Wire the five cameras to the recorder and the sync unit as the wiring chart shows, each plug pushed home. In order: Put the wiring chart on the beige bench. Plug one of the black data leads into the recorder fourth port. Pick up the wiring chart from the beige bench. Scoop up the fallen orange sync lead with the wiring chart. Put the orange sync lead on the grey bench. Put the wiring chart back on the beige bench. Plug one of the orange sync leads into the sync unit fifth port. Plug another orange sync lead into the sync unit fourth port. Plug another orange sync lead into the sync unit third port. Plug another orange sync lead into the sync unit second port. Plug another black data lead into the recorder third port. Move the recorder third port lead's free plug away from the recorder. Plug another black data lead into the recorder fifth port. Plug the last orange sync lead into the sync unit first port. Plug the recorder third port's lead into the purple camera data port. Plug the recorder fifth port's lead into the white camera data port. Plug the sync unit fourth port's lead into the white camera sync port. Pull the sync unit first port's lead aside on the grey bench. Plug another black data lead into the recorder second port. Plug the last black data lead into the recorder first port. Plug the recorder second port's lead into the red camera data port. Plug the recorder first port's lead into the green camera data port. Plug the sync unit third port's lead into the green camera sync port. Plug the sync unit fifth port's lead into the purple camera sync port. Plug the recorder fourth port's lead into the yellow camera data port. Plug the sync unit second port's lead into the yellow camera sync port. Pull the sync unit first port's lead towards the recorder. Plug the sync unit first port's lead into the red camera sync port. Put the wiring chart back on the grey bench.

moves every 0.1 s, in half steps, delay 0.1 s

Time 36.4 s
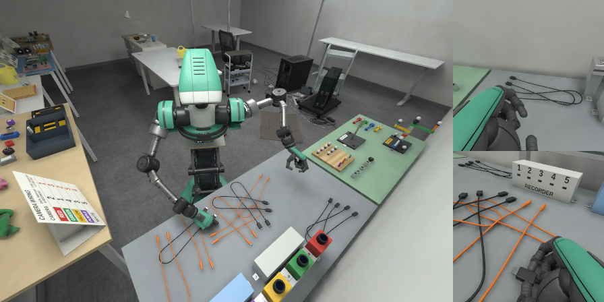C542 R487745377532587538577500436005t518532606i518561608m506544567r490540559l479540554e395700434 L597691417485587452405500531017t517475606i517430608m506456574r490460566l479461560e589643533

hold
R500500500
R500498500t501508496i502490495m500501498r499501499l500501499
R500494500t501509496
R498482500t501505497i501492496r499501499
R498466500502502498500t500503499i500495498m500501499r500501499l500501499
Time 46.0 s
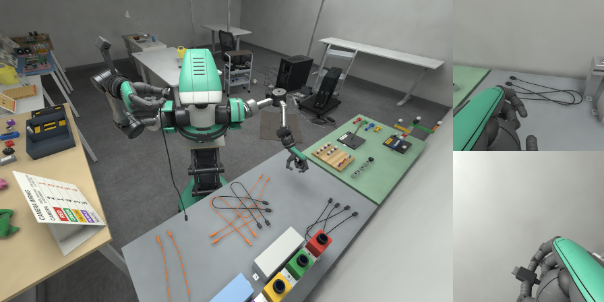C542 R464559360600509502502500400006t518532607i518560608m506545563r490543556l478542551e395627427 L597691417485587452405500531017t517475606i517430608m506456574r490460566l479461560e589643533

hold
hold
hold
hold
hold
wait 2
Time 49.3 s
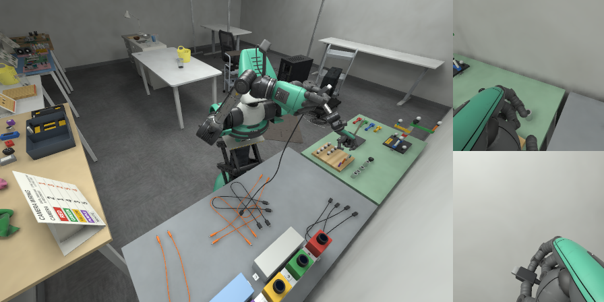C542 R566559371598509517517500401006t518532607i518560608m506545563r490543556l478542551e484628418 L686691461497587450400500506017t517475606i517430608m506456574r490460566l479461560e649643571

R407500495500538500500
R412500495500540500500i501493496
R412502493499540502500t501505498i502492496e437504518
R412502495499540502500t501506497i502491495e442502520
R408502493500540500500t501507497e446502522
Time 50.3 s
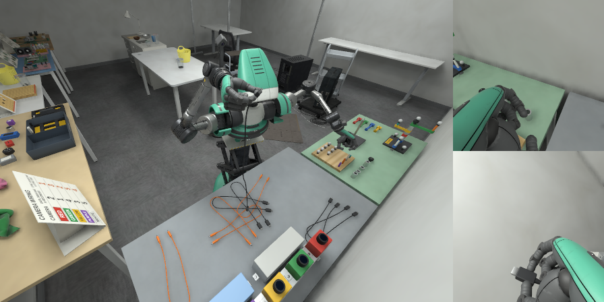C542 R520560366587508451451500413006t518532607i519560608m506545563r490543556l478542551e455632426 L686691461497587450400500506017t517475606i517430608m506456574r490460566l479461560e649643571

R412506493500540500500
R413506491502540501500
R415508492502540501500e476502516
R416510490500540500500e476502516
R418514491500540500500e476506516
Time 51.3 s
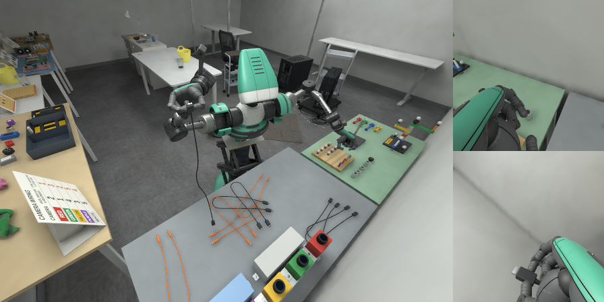C542 R476568359536509407407500464006t518532607i518560608m506545563r490543556l478542551e443636433 L686691461497587450400500506017t517475606i517430608m506456574r490460566l479461560e649643571

R440572483500534500500
R444592480500526500500
R447612477t501507497i502491495
R451622476502500501500t501508496i502490494
R460626475502490501500
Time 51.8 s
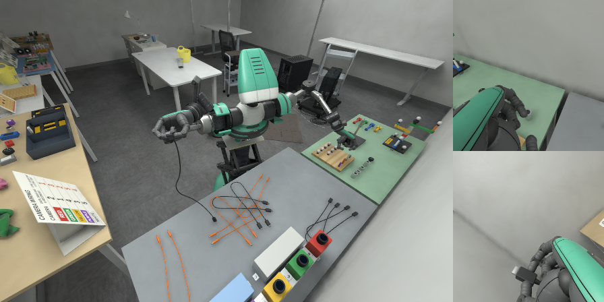C542 R461590354514508401401500485006t518532607i518560608m506545563r490543556l478542551e434646439 L686691461497587450400500506017t517475606i517430608m506456574r490460566l479461560e649643571

R467628476502488501500
R475630477501488498500
R480632479503490499500
R490632483504490500500e476516559 Le500498500
R499632487507490503500e484512545
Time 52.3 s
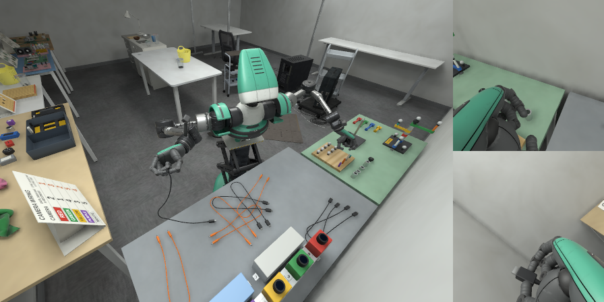C542 R454623348523509403403500477006t518532607i518560608m506545563r490543556l478542551e421654459 L686691461497587450400500506017t517475606i517430608m506456574r490460566l479461560e649643571

R510630491514488503500e489510532
R519630495523488507500
R532624502527490509500t501507497
R545620507529490509500t501508496
R559614515527490509500t501507497
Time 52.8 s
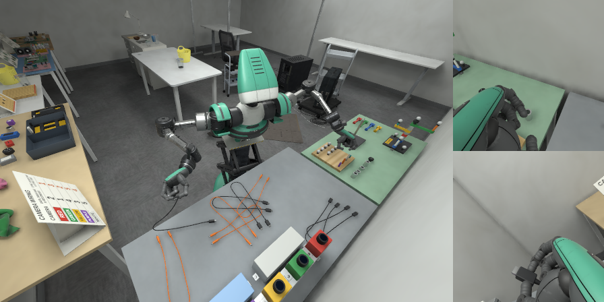C542 R459656347531525408405499468006t518532607i518560608m506545563r490543556l478542551e419656466 L686691461497587450400500506017t517475606i517430608m506456574r490460566l479461560e649643571

R568610519527490509500t501506497i502491495
R575604523526490510500t500503499i501494497
R581598524524490510500
R587594526524490510500
R592592524522490511500i501495497
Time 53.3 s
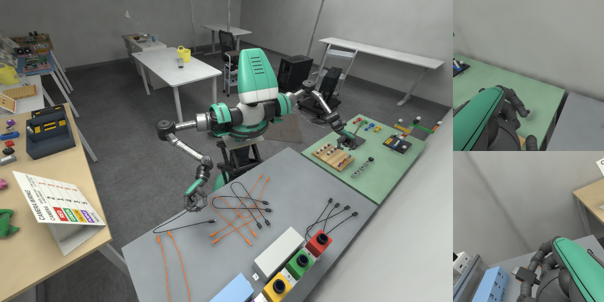C542 R477683352536546419408500460006t518531607i518560608m506545563r490543556l478542551e421657460 L686691461497587450400500506017t517475606i517430608m506456574r490460566l479461560e649643571

R596588523522488511500
R598586520522488511500
R600582514523490512500e553520420
R604582509523490512500
R605578501521492513500
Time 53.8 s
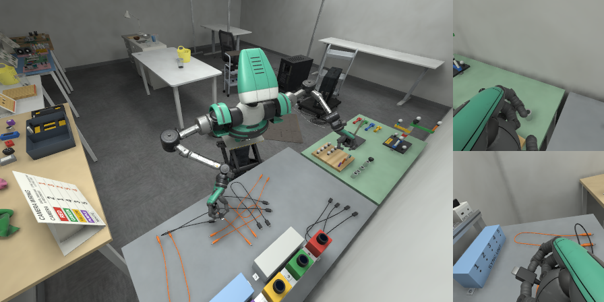C542 R502706358537564433412500452006t518531607i518560608m506545563r490543556l478542551e431662442 L686690461497587450400500506017t517475606i517430608m506456574r490460566l479461560e649643571

R605580495521492513500
R607576480523494513500i501494497e602530422
R603574468523496513500t500504498i501493496e612526431
R590564458521500513500t501505497i502492496
R574552454519500512500t501507497i502491495
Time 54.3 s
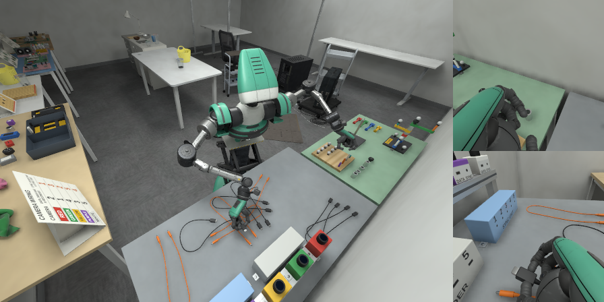C542 R528726354532579448415500447006t518531607i518560608m506545563r490543556l478542551e454669422 L686691461497587450400500506017t517475606i517430608m506456574r490460566l479461560e649643571

R554538457515500510500i502490495
R538526464512500507500t501509496i502489494
R520514478507500503500
hold
Rt501507497i501491495
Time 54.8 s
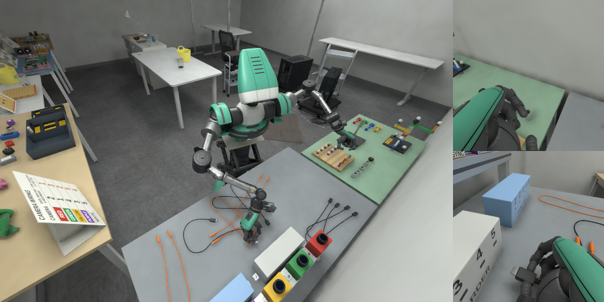C542 R538734346527586457415500447006t518532607i519560608m506545563r490543556l478542551e473673416 L686691461497587450400500506017t517475606i517430608m506456574r490460566l479461560e649643571

Rt500504498i500494496
R500498500t500503499i500495497
hold
hold
R499500497
hold
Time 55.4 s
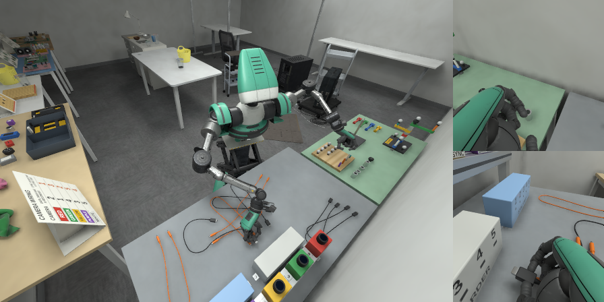C542 R538734346527586457415500447006t518532607i518560608m506545563r490543556l478542551e473673416 L686691461497587450400500506017t517475606i517430608m506456574r490460566l479461560e649643571

hold
hold
R512496486509496506500t501505497i501493496
R523496468515492510500i501492496
R531494461517490511500t501506497e555486487
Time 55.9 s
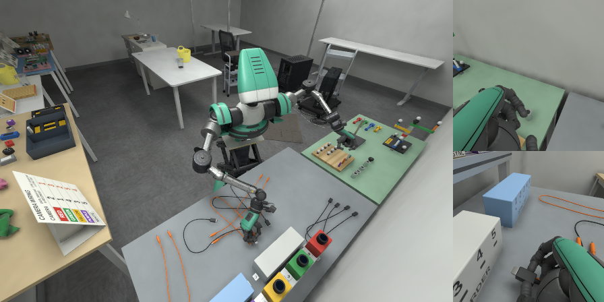C542 R539735345526587459415500447006t518532607i518560608m506545563r490543556l478542551e474673416 L686691461497587450400500506017t517475606i517430608m506456574r490460566l479461560e649643571

R527496465515490510500t501508497i502490495
R521494474508494507500t501509496i502489494
R514498482503498503500t501511495i503487493
Rt501507497i502491495
Rt500505498i501493496
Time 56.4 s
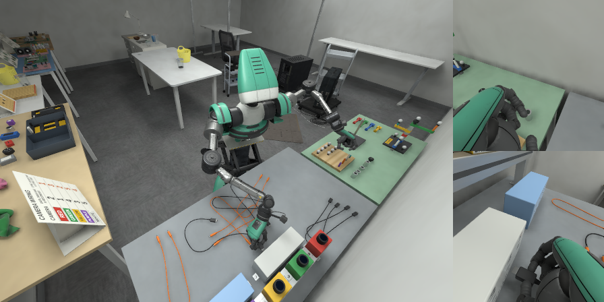C542 R545734337522593470419500441006t519532607i518560608m506545563r490543556l478542551e486672414 L686691461497587450400500506017t517475606i517430608m506456574r490460566l479461560e649643571

hold
hold
hold
hold
R501498498
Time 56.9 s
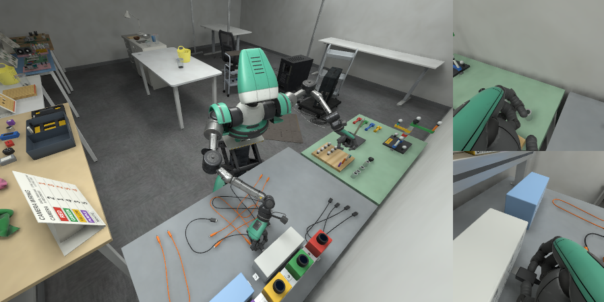C542 R545734337522593469419500441006t518532607i518560608m506545563r490543556l478542551e486672414 L686691461497587450400500506017t517475606i517430608m506456574r490460566l479461560e649643571

R501498496
R502500494
R504500495
R504500495
R504498495
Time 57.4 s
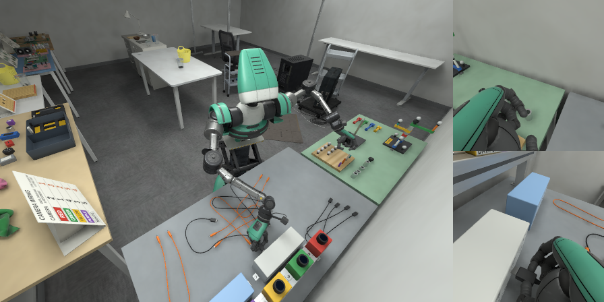C542 R545734336522593469419500442006t518532607i518560608m506545563r490543556l478542551e487672414 L686691461497587450400500506017t517475606i517430608m506456574r490460566l479461560e649643571

R504498495t501507497i502491495
R506500496t502509496i502489494
R506500496t502510495i502488493
Rt503512494i503487492
Rt503513493i503485491
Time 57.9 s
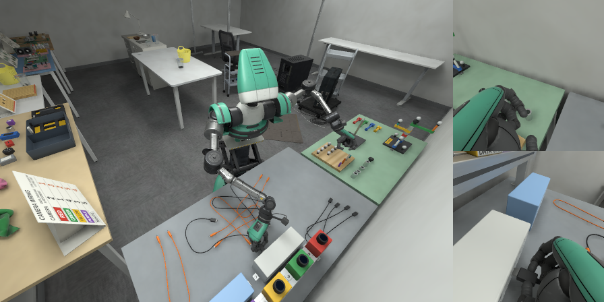C542 R545734336522593469419500442006t517532607i518560608m506545563r490543556l478542551e488672414 L686690461497586450400500506017t517475606i517430608m506456574r490460566l479461560e649643571

Rt503514493
hold
R507500499i500484490
R504498501
R502500505
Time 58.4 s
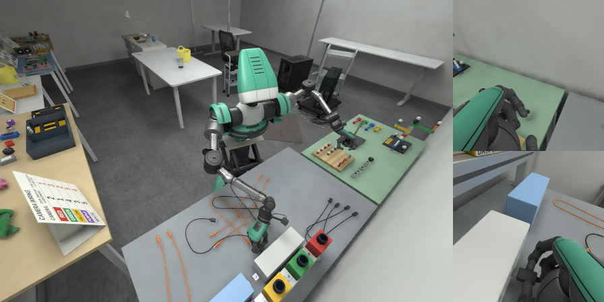C542 R545734335522593469419500442006t517532606i521560608m506545563r490543556l478542551e488672414 L686690461497586450400500506017t517475606i517430608m506456574r490460566l479461560e649643571

R498500506
R498500506
Rt502510495i501488493
R499500504t502505498i500492496
R497500501
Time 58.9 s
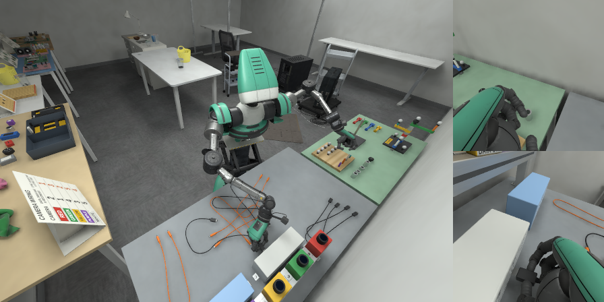C542 R545734336522593469419500441006t518532607i520560608m506545563r490543556l478542551e487672414 L686691461497587450400500506017t517475606i517430608m506456574r490460566l479461560e649643571

hold
hold
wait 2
R499498502
hold
hold
